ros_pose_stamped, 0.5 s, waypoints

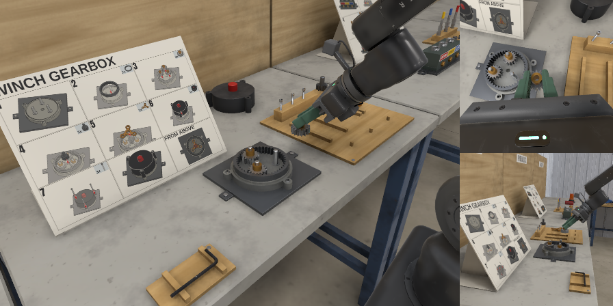R 437 -116 106, 72 14 -68, 19 -98 1, 19. Camera 85 465 464, 59 -59 -55, -73 -68 -6
pose: {position: {x: 0.4367, y: -0.1161, z: 0.1062}, orientation: {x: -0.913, y: -0.090, z: -0.397, w: 0.036}}
gripper: {position: 0.0192}

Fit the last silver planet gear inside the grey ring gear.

pose: {position: {x: 0.4544, y: -0.0501, z: 0.0924}, orientation: {x: -0.904, y: -0.150, z: -0.394, w: 0.065}}
gripper: {position: 0.0003}
